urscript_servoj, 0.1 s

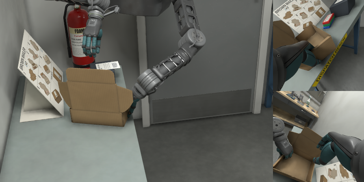R joints 98 9 -90 85 55 -74 70, 604 105 1111, 16 2 -99, 97 20 16, 39, tips 15 20 124, 21 74 126, 4 74 125, -12 75 121. L joints 50 33 -44 59 88 -78 -75, 615 247 839, 0 -1 -100, -10 99 -1, 3, tips 15 -48 123, 21 -67 125, 4 -65 122, -12 -64 121. Torso joints 351. Base. Camera 2001 1033 1897, -76 -41 -51, -44 90 -5
servoj([1.7171, 0.1593, -1.5741, 1.4892, 0.9601, -1.2879, 1.2275]) # right
rq_move(150) # right
set_thumb([0.015, 0.020, 0.124]) # right
set_index([0.021, 0.074, 0.126]) # right
set_middle([0.004, 0.074, 0.125]) # right
set_ring([-0.012, 0.075, 0.121]) # right
servoj([0.8750, 0.5765, -0.7766, 1.0265, 1.5356, -1.3622, -1.3168]) # left
rq_move(247) # left
set_thumb([0.015, -0.048, 0.123]) # left
set_index([0.021, -0.067, 0.125]) # left
set_middle([0.004, -0.065, 0.122]) # left
set_ring([-0.012, -0.064, 0.121]) # left
set_torso([0.351])
set_base([0.000, 0.000, 0.0000])

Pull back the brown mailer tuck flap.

servoj([1.7191, 0.0304, -1.5518, 1.2268, 0.9993, -1.2062, 1.0863]) # right
rq_move(149) # right
set_index([0.021, 0.075, 0.125]) # right
set_ring([-0.013, 0.075, 0.121]) # right
servoj([0.8728, 0.5743, -0.7787, 1.0222, 1.5330, -1.3590, -1.3186]) # left
rq_move(255) # left
set_thumb([0.015, -0.076, 0.107]) # left
set_index([0.020, -0.045, 0.116]) # left
set_middle([0.005, -0.055, 0.117]) # left
set_ring([-0.012, -0.060, 0.120]) # left
set_base([0.000, 0.000, -0.0001])
